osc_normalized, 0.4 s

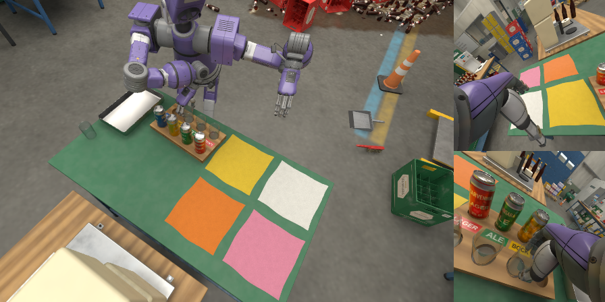R 281 45 88, 0 0 -100, 82 -57 1, 44, tips 15 14 125, 24 74 126, 6 71 126, -11 43 56. L 358 459 339, 0 0 -100, -100 0 0, 96, tips 15 12 123, 21 -106 124, 4 -106 125, -13 -107 122. Base. Camera 1061 329 1035, -53 -4 -85, -18 98 6

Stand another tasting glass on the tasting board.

[0.000, 0.001, -0.046, 0.000, 0.000, 0.000, 0.38, 0.000, 0.000, 0.000, 0.000, 0.000, 0.000, 0.000, 0.000, 0.000, 0.000, 0.000, 0.000, 0.000, 0.000, 0.000, 0.000, 0.000, 0.000, -1.00, 0.000, 0.000, 0.000, 0.000, 0.000, 0.000, 0.000, 0.000, 0.000, 0.000, 0.000, 0.000, 0.000, 0.000, 0.000]
